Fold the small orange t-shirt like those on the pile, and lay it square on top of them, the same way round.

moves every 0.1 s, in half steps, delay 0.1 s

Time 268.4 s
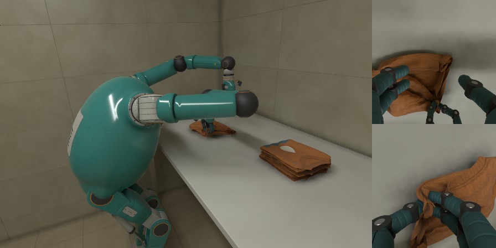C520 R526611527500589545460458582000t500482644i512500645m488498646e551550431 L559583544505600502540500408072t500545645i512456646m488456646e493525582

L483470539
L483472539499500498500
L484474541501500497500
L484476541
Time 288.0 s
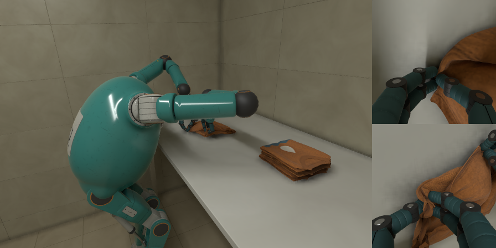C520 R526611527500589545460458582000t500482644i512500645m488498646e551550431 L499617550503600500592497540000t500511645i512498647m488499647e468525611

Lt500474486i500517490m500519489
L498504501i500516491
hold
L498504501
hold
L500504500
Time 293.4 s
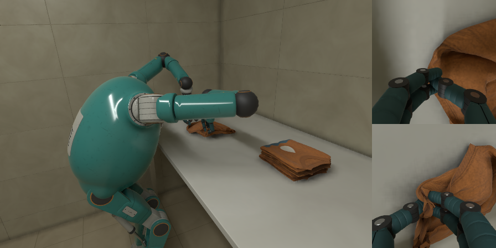C520 R526611527500589545460458582000t500482644i512500645m488498646e551550431 L501607550501600501593499536000t500502642i512503643m488505644e467521610

L513478501t500490495m500504496
L513480501500504500500t500489494i500507496m500506496
L511482500500506500500t500495497i500503498m500502498
L511486500t500501500i500498501m500497501
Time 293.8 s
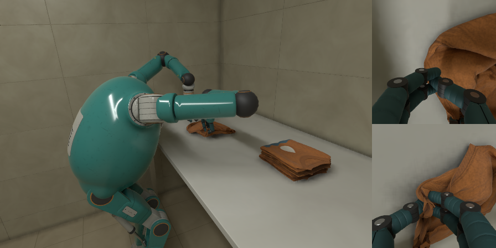C520 R526611527500589545460459582000t500482644i512500645m488498646e551550431 L504603550500600500595500532000t500501642i512502644m488503644e466520610

L509490501500504500500t500505501i500496502m500495502e500488494
L505494502t500505501i500496502m500495502e499492496
Lt500505501m500495502
L500500500t500505501i500496501
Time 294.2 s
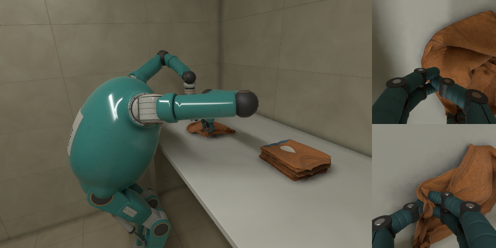C520 R526611527500589545460458582000t500482644i512500645m488498646e551550431 L505600550500600500595500530000t500503642i512500645m488501644e466518609

Lm500494502
Lt500505502i500495502
L498504501500498500500t500510502i500490503m500488503
L494510502500496500500t500519503i500480504m500480504
L492514501500496500500t500524503i500477503m500478503
L490514502500496500500i500482501m500481501
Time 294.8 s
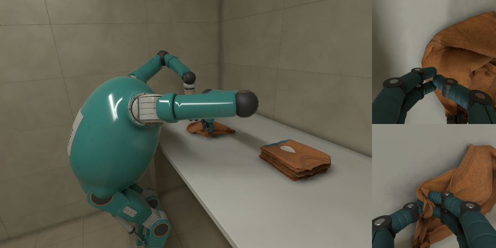C520 R526611527500589545460458582000t500482644i512500645m488498646e551550431 L505601551500600500595500532002t500511643i512492647m488493646e466518609

L490516502499494498500t500508501
L492518501499494498500t500502500i500496499m500494500
L492520501502494499500
L492520501502496499500t500499500m500501499
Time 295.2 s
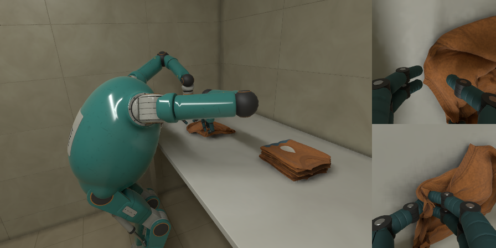C520 R526611527500589545460459582000t500482644i512500645m488498646e551550431 L503605551501600500594499535035t500527645i512475647m488475647e465520610

L494520500499498498500t500499501i500501500m500501500
L494520500499498498500m500501500
L494522500500496500500t500499500
L496522500t500499500
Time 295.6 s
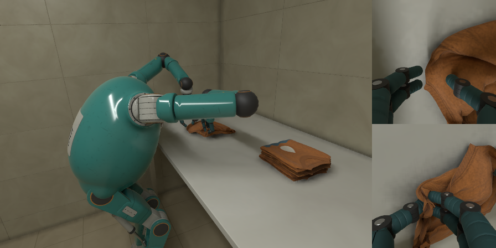C520 R526611527500589545460459582000t500482644i512500645m488498646e551550431 L502609551502600501593498538033t500526645i512476647m488475647e466522611

L498518501501498497500t500498500i500501500m500501500
L498516501501498497500
L497514499t500499500
L498512501
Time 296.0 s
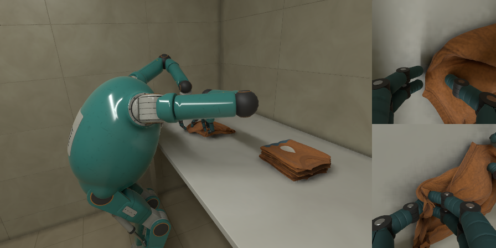C520 R526611527500589545460459582000t500482644i512500645m488498646e551550431 L501614551502600501592497540031t500524645i512476647m488476647e468524611

L498508501
L500504500
hold
hold
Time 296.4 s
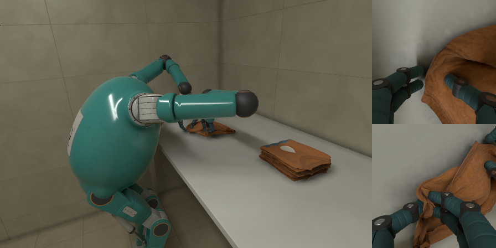C520 R526611527500589545460458582000t500482644i512500645m488498646e551550431 L501615551503600501592497540030t500524645i512477647m488477647e468525611

hold
hold
L500502500
L500504500
Lt500501501
L500504500
hold
hold
L500506500
hold
L498504501
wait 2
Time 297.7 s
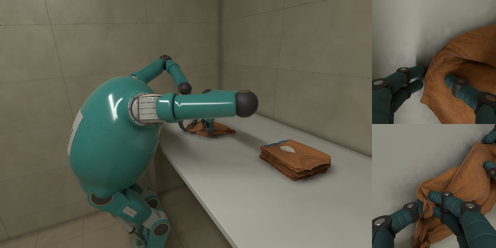C520 R526611527500589545460458582000t500482644i512500645m488498646e551550431 L501616551503600501592497540030t500524646i512477647m488477647e468525611

hold
Lt500502500
L500506500
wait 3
L498504501500498500500
L498504501503498497500
L498506501503500492500
L497506499505500490500
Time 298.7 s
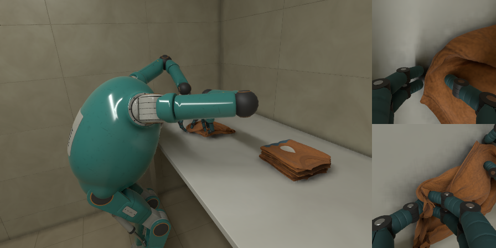C520 R526611527500589545460458582000t500482644i512500645m488498646e551550431 L501616551505600502591495540031t500524645i512477647m488477647e468525611

L497506499505500490500t500502501
L498506501505500490500
L498504501505500491500
L498504501502500495500t500501501
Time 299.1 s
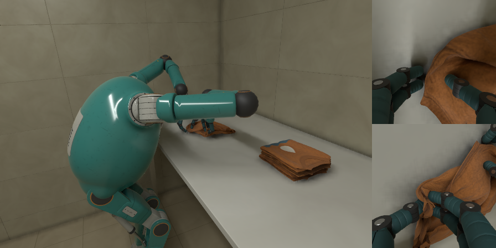C520 R526611527500589545460458582000t500482644i512500645m488498646e551550431 L500616551513599505591486540031t500525645i512477647m488477647e469525610

hold
L500504500500500500500
hold
hold
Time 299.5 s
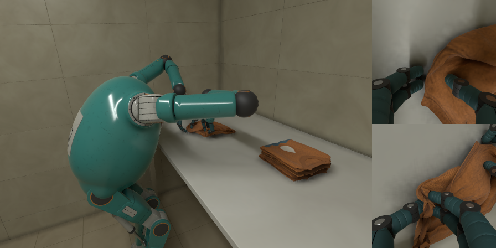C520 R526611527500589545460458582000t500482644i512500645m488498646e551550431 L500616551516599507590483540031t500525646i512477647m488477647e469525610

hold
Lt500499500m500499500
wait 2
Lt500494500i500505500m500505500
hold
Lt500494500i500505500
Lt500494500i500505500m500505500
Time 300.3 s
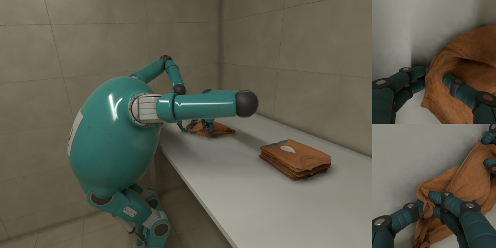C520 R526611527500589545460458582000t500482644i512500645m488498646e551550431 L500617551516599507590483540022t500520646i512481647m488481646e469525610

Lt500494500i500505500m500505500
Lt500494500i500505500
L500502500t500494499i500505500m500505500
L500504500t500494499i500505500m500505500
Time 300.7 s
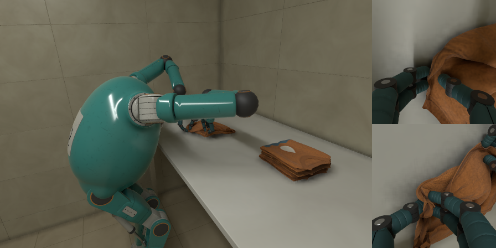C520 R526611527500589545460458582000t500482644i512500645m488498646e551550431 L500617551515599507590483540010t500513646i512486647m488486646e469525610

Lt500494500i500505500
L503504501i500505500m500504500
Lt500496500i500505500m500504500
Lt500495500i500504501m500504501
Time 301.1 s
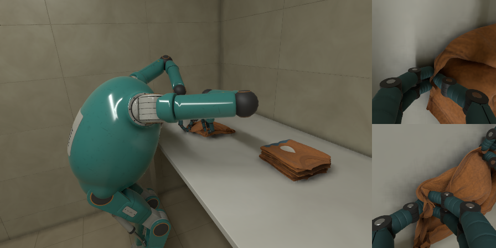C520 R526611527500589545460459582000t500482644i512500645m488498646e551550431 L500617551515599507590483540000t500508646i512492646m488491646e469526610

Lt500494499i500505500m500504500
Lt500498499i500506500m500505500
Li500506499m500506499
Li500502499
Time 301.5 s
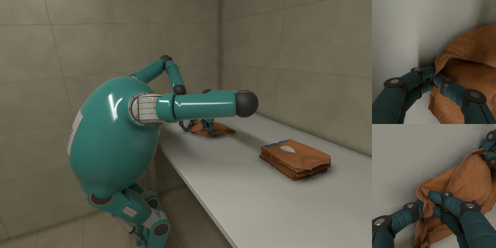C520 R526611527500589545460458582000t500482644i512500645m488498646e551550431 L500617551515599507590483540000t500508647i512495648m488493647e469526610

Lt500492497i500505498m500504498
Lt500483492i500512494m500510495
Lt500475486i500519490m500517491
Lt500472483i500521488m500520489
hold
hold
Lt500474484
L498504501
Li500521489
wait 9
L500496500499500503500
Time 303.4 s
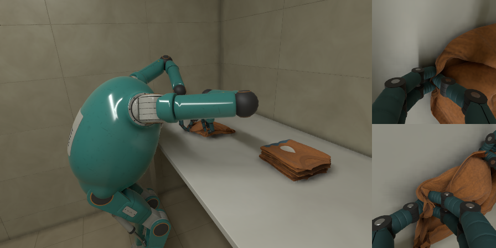C520 R526611527500589545460458582000t500482644i512500645m488498646e551550431 L501617551516599507590483540000t500507646i512496647m488496646e469526610

L502490499500502504500
L504484500498502505500
L506480500498502505500m500518490
L506478500498502507500
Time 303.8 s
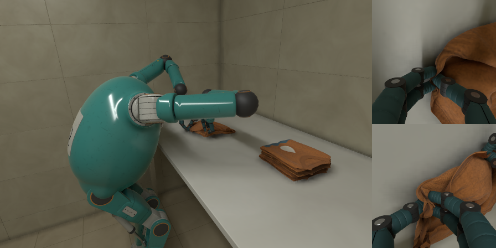C520 R526611527500589545460458582000t500482644i512500645m488498646e551550431 L501615551513599506591486539000t500507646i512496647m488496646e469525610

L506476500497502508500
L508476499497504508500
L511476500497504508500
L511478500498504507500
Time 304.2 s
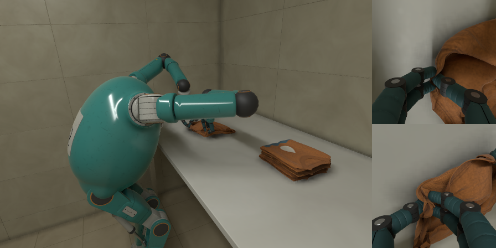C520 R526611527500589545460459582000t500482644i512500645m488498646e551550431 L502610551508600504592491537000t500507646i512496647m488496646e467523611

L511478500498506507500
L511480500497506508500
L511484500496504506500
L511486500498504505500e500490496
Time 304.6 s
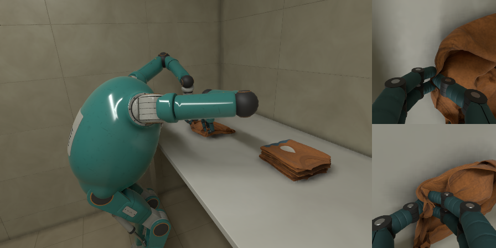C520 R526611527500589545460459582000t500482644i512500645m488498646e551550431 L504605551502600501594497534000t500507646i512496647m488496646e467521610

L508490499
L504494499
hold
L500500500498500501500
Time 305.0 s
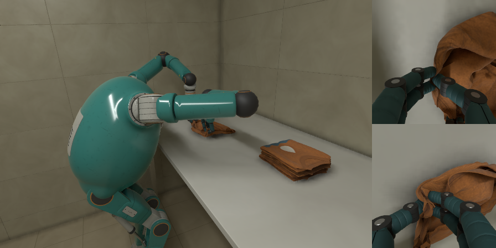C520 R526611527500589545460458582000t500482644i512500645m488498646e551550431 L506603551500600501595500532000t500507646i512496647m488496646e467520609

L500500500
hold
hold
L504494500500506500500
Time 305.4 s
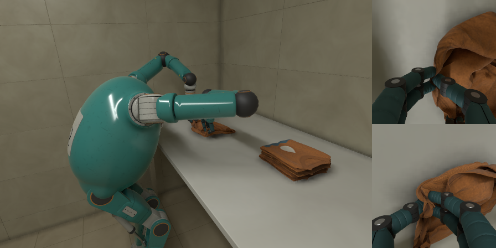C520 R526611527500589545460459582000t500482644i512500645m488498646e551550431 L506603551500600500595500532000t500507646i512496647m488496646e467520610

L511486500500510500500
L514480499502514499500
L514480499502516499500
L516478496500516500500
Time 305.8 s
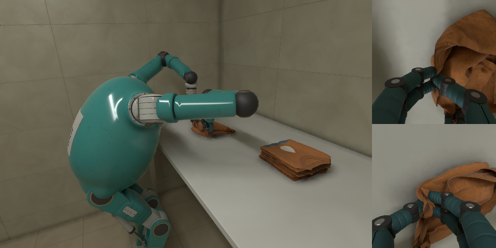C520 R526611527500589545460459582000t500482644i512500645m488498646e551550431 L508600551500600500597500525000t500507646i512496647m488496646e467519609

L516476498500518500500
L518476497500520500500
L520478496500522500500
L522480496500522500500
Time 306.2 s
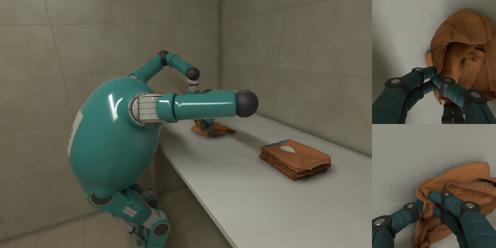C520 R526611527500589545460459582000t500482644i512500645m488498646e551550431 L511595550500600500599500512000t500506646i512496647m488496646e468518608

L524482495500522500500
L524482495498524501500
L524484495498524501500
L524486495498524501500
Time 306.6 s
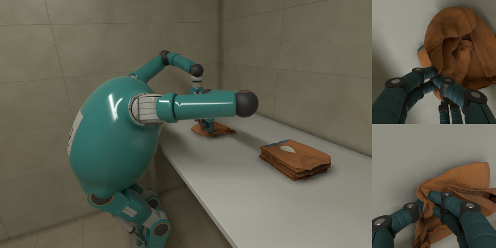C520 R526611527500589545460459582000t500482644i512500645m488498646e551550431 L516591549500600500600500494000t500506646i512496647m488496646e470518606

L524486495496524500500
L524486495496522500500
L524488495498522501500e511498489
L523488493498522501500e514498486
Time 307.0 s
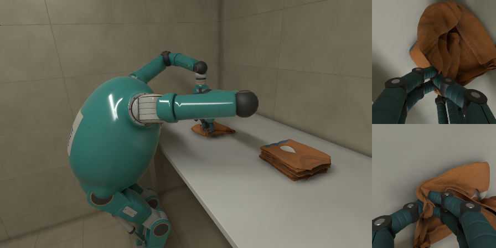C520 R526611527500589545460459582000t500482644i512500645m488498646e551550431 L522588548499600497597500477000t500506646i512496647m488496646e472519605

R500500500 L523490493496522500500e512502491
L521492494496520500500
L521494494497518499500
L519496493498518501500
